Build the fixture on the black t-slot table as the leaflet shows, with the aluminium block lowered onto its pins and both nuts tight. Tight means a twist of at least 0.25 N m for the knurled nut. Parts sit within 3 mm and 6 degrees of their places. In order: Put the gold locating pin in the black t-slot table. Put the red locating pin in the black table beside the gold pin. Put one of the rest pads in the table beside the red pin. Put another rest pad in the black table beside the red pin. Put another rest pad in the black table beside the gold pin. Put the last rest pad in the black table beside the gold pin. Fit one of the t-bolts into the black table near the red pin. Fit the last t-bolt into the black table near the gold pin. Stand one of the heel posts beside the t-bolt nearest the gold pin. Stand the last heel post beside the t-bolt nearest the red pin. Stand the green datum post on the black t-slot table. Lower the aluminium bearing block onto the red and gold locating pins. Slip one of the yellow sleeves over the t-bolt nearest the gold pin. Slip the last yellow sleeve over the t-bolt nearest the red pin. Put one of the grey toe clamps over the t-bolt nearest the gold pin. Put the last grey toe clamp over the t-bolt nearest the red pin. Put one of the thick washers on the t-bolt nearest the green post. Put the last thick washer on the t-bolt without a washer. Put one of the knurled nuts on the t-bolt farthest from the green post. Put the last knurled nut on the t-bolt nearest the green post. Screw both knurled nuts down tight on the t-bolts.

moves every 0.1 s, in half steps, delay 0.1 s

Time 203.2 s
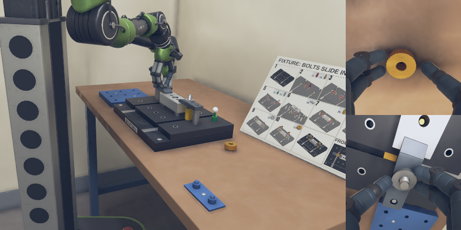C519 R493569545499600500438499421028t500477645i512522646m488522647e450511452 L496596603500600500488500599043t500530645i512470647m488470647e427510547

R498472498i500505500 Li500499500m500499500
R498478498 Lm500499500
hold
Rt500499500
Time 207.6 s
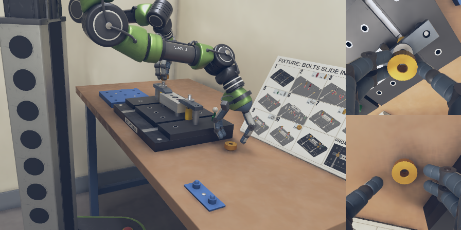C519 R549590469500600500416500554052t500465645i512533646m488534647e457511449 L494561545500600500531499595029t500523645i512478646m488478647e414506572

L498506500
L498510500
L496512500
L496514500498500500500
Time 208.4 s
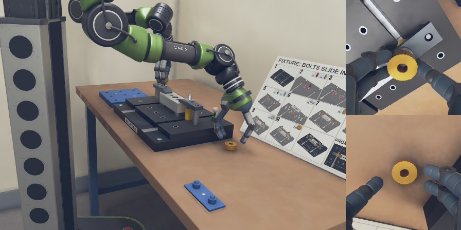C519 R549590469500600500416500554052t500465645i512533646m488534647e457511449 L493564545499600499531501595029t500523645i512478646m488478647e414506571

hold
hold
hold
R498514498t500505500i500496500m500496500 Lt500493498i500506498m500506498
R498528498t500504499i500498500m500497499 Lt500498500i500501500m500501500
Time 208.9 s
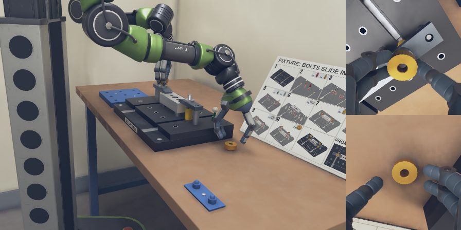C519 R549590469500600500416500554052t500465645i512533646m488534647e457511449 L494565545498600499531501595029t500524645i512478646m488478647e414506571

R496536498502502498500t500503500i500498500m500497500 Lt500501500i500499500m500499500
R496534498t500503500i500498500m500498500 L498498500t500503500i500498500m500498500
R496524498t500506499i500495499m500495499 L498488500t500504500i500497500m500497500
R498512498500500500500t500502500i500499500m500499500 L496476500t500505500i500494500m500494500
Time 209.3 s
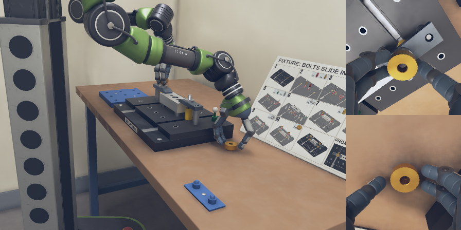C519 R549596469500600500416500555044t500470645i512531646m488530646e458511449 L494565545498600499531501595033t500526645i512476647m488476647e414506571

Rt500499500 L496466498t500506500i500492500m500492500
Rt500497501i500501501 L496464498t500505500i500494500m500494500
R498498500 L498472498i500497500
L498484500
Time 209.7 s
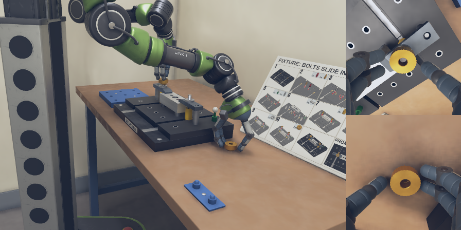C519 R549597469500600500416500555042t500470645i512530646m488529646e459511449 L493560545498600499531501595047t500532645i512468647m488468647e414506571

hold
hold
hold
Rt500505500i500495500m500495500 L502498500500492498500
L508498501500484498500
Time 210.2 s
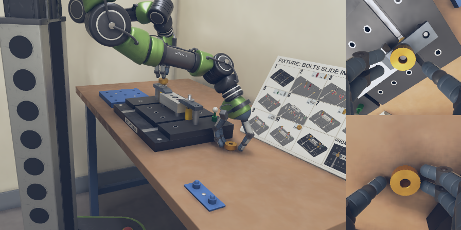C519 R549597469500600500416500555043t500469646i512530647m488529646e459511449 L493559545498600499531501595048t500533645i512468647m488468647e414506571

Rt500505500i500495500 L514498501498474494500
Rt500505500i500495500m500495500 L518500501499466492500
Rt500505500i500495500m500501500 L520500501497460486500
Rt500501500i500498500m500501500 L520500503495458482500
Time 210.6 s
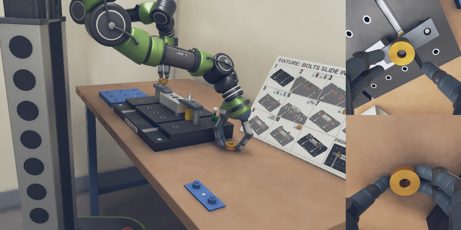C519 R549597469500600500416500555032t500475646i512524647m488525647e459511449 L496559545502600499517501599048t500533645i512468647m488468647e416507569

Rt500504498i500497499m500497499 L520498503494456477500
Rt500508497i500494498m500493498 L518500505492456477500
Rt500506498i500495498m500494499 L518498505492456477500
R498496500t500506498i500494498 L518500505489456479500
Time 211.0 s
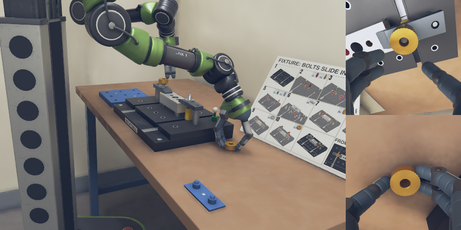C519 R549597469500600500416500555030t500477645i512523647m488525646e458511449 L500559546514599497493504600048t500533645i512468647m488468647e416507568

R498480500t500507498m500494499 L518498505489456479500
R496458502 L518500505487456481500
R489428509 L518498505487456481500
R479404519 L518500507485456483500
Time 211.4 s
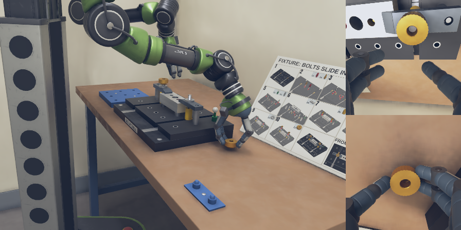C519 R549593469500600500416500555030t500477645i512523646m488525646e458511449 L503559547526596496469513594048t500533645i512468647m488468647e415507567

R461390535t500508498i500493498 L516498507485456483500
R444388552t500509497i500492498m500493498 L516500507483456485500
R429396569t500510497m500492498 L515500509483454485500
R416408580 L515500509483454487500
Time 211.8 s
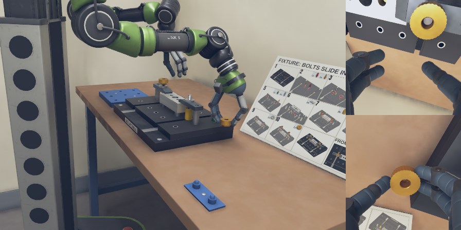C519 R543576475501600500416501555029t500477645i512523646m488525646e451511447 L506559548536593495449524583048t500533645i512468647m488468647e414507565

R410420588 L515498509483454489500
R407430592i500491498 L515498509481456489500
R407440590 L515498511481456491500
R412454584 L515500511481456491500
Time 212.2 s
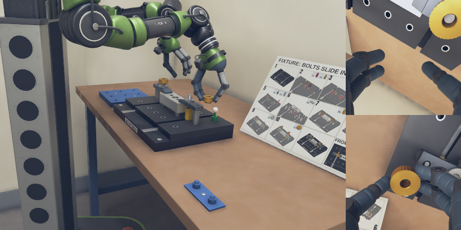C519 R529563488501600500416501555029t500477645i512523647m488525646e446512445 L510559549543590496432536564048t500533645i512468647m488468647e414507563

R429478567 L513500511480456493500
R448500550 L513500511478456494500
R470510530 L511498511478458494500
L511498511480460497500
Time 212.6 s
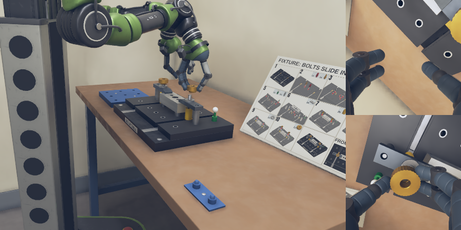C519 R518560499501600500416501555029t500477645i512523647m488524646e446512444 L512559551548588497420545541048t500533645i512468647m488468647e415507560

R494502504 L509498509484466497500
L506500506488474497500
L502500504492484497500
hold
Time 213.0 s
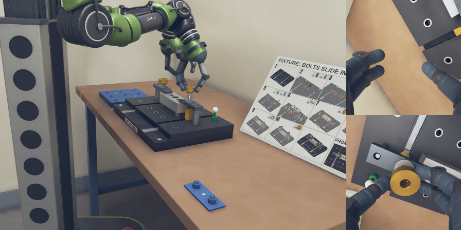C519 R517561500500600500416500555029t500477645i512523647m488524646e446512444 L514559553550587499416548523048t500533645i512468647m488468647e415508558

hold
hold
hold
R498504500502498500500
R498508498504498502500
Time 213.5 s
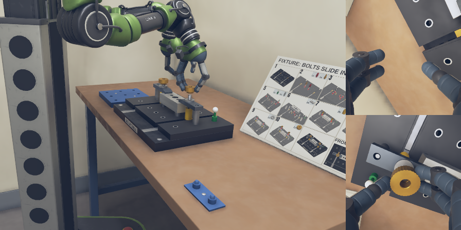C519 R517561500500600500416500555029t500477645i512523647m488524646e446512444 L514559553550586499415549519048t500533645i512468647m488468647e415508557

R498512498
R498512498504500502500
R498514500
R498514500
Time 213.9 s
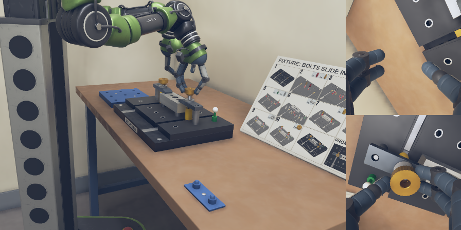C519 R517563500499600502416498554029t500477645i512523647m488524646e446512444 L514559553550586499415549519048t500533645i512468647m488468647e415508557

R498514500
R498510498
hold
hold
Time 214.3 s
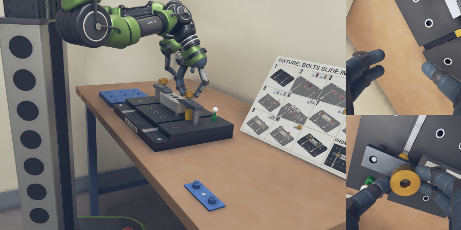C519 R517565500499600502416498554029t500477645i512523647m488524646e446512444 L514559553550586499415549519048t500533645i512468647m488468647e415508557

R498500500
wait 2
Rt500506498i500494498m500494498 L515500493498494500500i500501500m500501500
Rt500502500i500498500m500498500 L531502486494486498500t500496499i500503499m500504499
Rt500499500i500501500m500501500 L556504476488478497500t500498500i500502500m500502500
R498498500t500498500i500503500m500503500 L572506469484470497500t500496500i500503500m500503500
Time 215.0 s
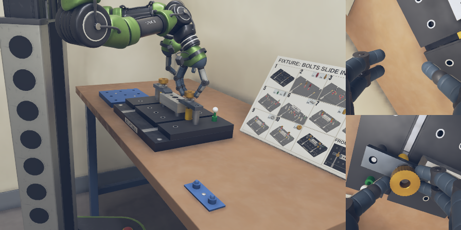C519 R517565500499600502416498554030t500476645i512523647m488524646e446512444 L516559552551586499415550517046t500532645i512469647m488469647e417508557

R500480498t500497500i500504500m500504500 L589506462482464499500t500501500i500500501m500500501
R506462496500498500500t500496500i500505500m500505500 L597506457480460503500t500501500m500499500
R533452488498488500500t500493500i500507500m500505500 L601506455480458505500i500499500m500499500
R562458478498478500500 L603506455479458509500
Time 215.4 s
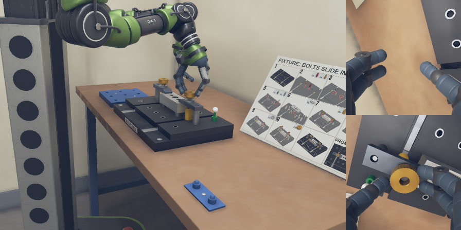C519 R517563500499600503416498554037t500473645i512527647m488528647e446512444 L529560547551586501414551496043t500531645i512470647m488470647e430511556

R593484466498466498500 L601506457481458513500
R607510460498462498500 L599506459481458517500
R609534458496460496500 L595506459484458521500
R601546463496464496500t500499500 L591506460486460523500
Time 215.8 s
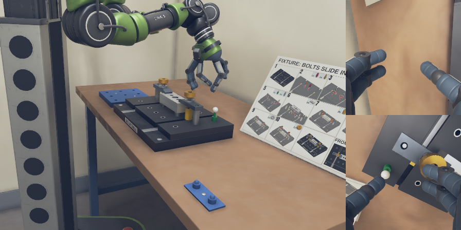C519 R529559496498600501409498541047t500468645i512532647m488532647e449512447 L546562540545589503415544471044t500531645i512470647m488470647e450511554

R576550471498472496500 L587506464490462527500
R552548480498480498500 L581506466494464530500
R525534488 L574510469496466530500
L566516471498470528500
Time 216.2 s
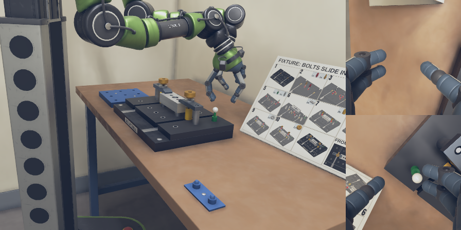C519 R544567491499600500403499524048t500467645i512532647m488532647e454511449 L560563534531595506419529450044t500531645i512470647m488470647e471507551

R500506498 L552524478500476524500
L535528484501482520500
L517522491501490512500
hold
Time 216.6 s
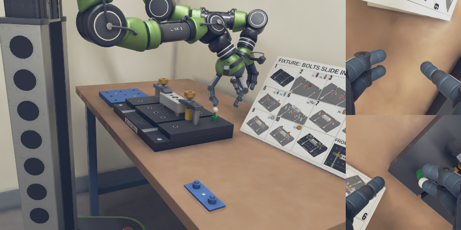C519 R545569490500600499402500522048t500467645i512532647m488532647e454511449 L569567530515598509424518438044t500531645i512470647m488470647e489498548

hold
L498498500500500500500
hold
hold
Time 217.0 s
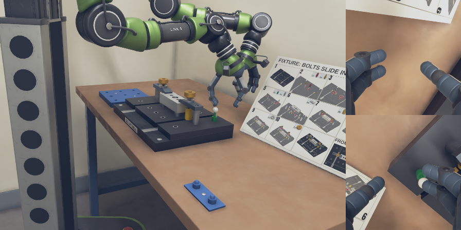C519 R545569490500600499402500522048t500467645i512532647m488532647e454511449 L570569530512599510425516436044t500531645i512470647m488470647e492497548

hold
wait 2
R498498502
hold
hold
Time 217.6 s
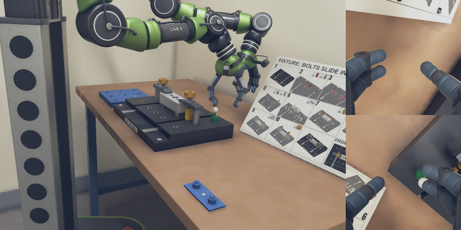C519 R545569490500600499403500522048t500467645i512532647m488532647e454511449 L570569530512599510425516436044t500531645i512470647m488470647e492497548

hold
R498498500
R498488500e502490500 L498488500e504486500
R498472500e502472500 L498472500e504470500
R498452500e502456500 L498452500e504454500
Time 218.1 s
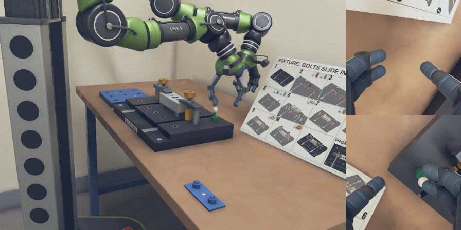C519 R545568490500600499402500522048t500467645i512532647m488532647e454511449 L570568530512599510425516436044t500531645i512470647m488470647e492496548

R498442500e502446500 L496442500e502446500
R498442500e502444500 L496442500e504442500
R498456500e502452500 L496454500e504448500
R498474500
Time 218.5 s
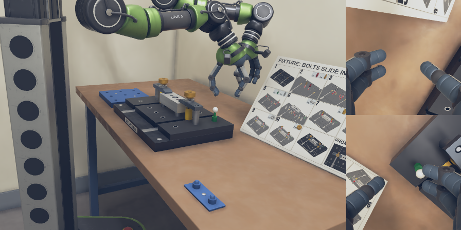C519 R545560490500600499402500522048t500467645i512532647m488532647e454503449 L570559530512599510425516436044t500531645i512470647m488470647e492489548

hold
hold
hold
B499499501
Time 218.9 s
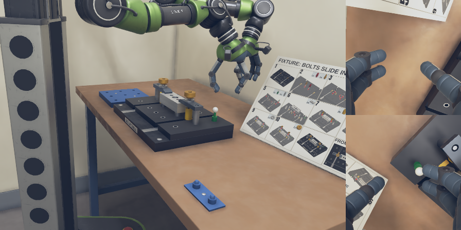C519 R545558490500600499403500522048t500467645i512532647m488532647e454500449 L570557530512599510425516436044t500531645i512470647m488470647e492485548

B493496508
B482491519
L494496500 B470485531
B460479541
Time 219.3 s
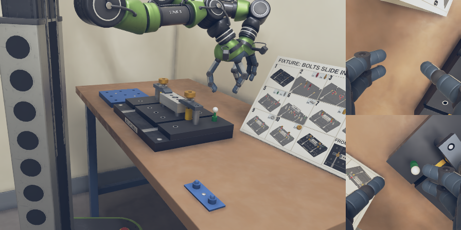C519 R542558493499600499402499519048t500467645i512532647m488532647e452500448 L566558533511599510427515434044t500531645i512470647m488470647e488485548

B452473549
R492496495502500498500 B446469556
B442467561
B441467563
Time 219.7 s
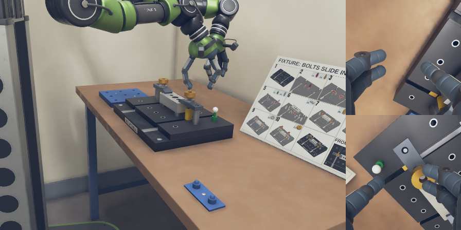C519 R521557497500600499400500504048t500467645i512532647m488532647e440500441 L539557540510599512437516424044t500531645i512470647m488470647e462486544

B443467561
B446469557
B452473551
B459478543
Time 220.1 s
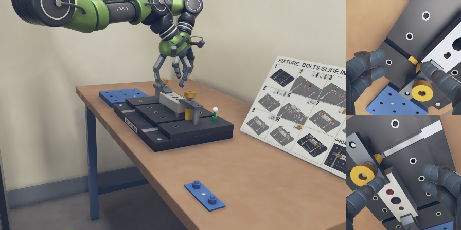C519 R498557498500600500401500487048t500467645i512532647m488532647e428500430 L508557544508599513451516414044t500531645i512470647m488470647e433485535

B469483533
B480489522
B491496510
hold
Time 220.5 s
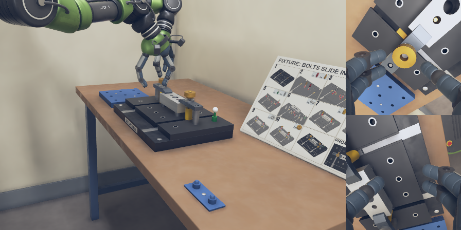C519 R486557497501600500402501479048t500467645i512532647m488532647e422500422 L493557543507599514459516410044t500531645i512470647m488470647e416485528

hold
hold
hold
hold
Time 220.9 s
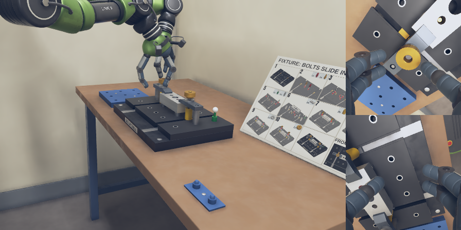C519 R488558499500600500402500479048t500467645i512532647m488532647e422500422 L494558545507599514459515410044t500531645i512470647m488470647e415485528

hold
hold
R502500500
hold
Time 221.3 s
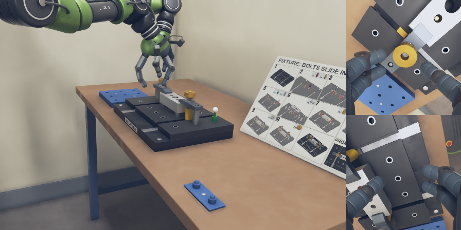C519 R486557497500600500402500479048t500467645i512532647m488532647e421500422 L493557544507599514459516410044t500531645i512470647m488470647e415485527

hold
hold
hold
R516494499500494502500i500499500
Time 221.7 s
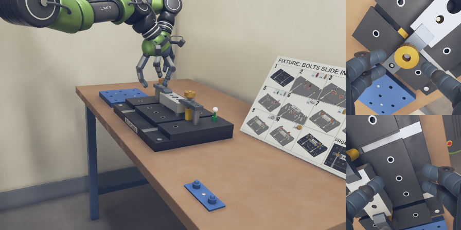C519 R487558498500600500402500479048t500467645i512532647m488532647e422500422 L493557544507599514459516410044t500531645i512470647m488470647e415485528

R538490503498486504500t500503500i500497500m500497500
R568482507498478506500t500502500i500498500m500498500
R590478508498470506500t500504499i500497499m500497499
R608476510500464506500t500501500i500499500m500499500
